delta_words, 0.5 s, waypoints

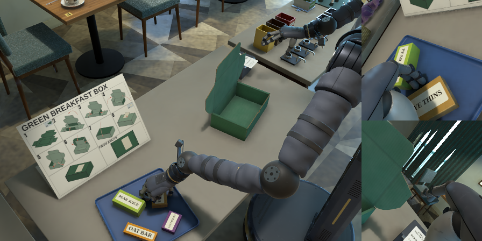R 411 842 1239, -47 88 8, -87 -48 14, 96, tips 16 -12 123, 24 105 124, 7 106 125, -10 40 66, -21 39 60. L -79 1046 638, 0 100 0, 99 0 11, 67, tips 15 -5 125, 24 -87 125, 6 -87 125, -10 -40 66, -21 -40 59. Base. Camera 1071, 0 72 69, 100 0 0

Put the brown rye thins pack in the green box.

R right 0 tipaway 0t500500500i500500500m500500500r500499500l500500499 L down 4 cw 1 close 16t500493500i500510500m500510500r500500499l499500499
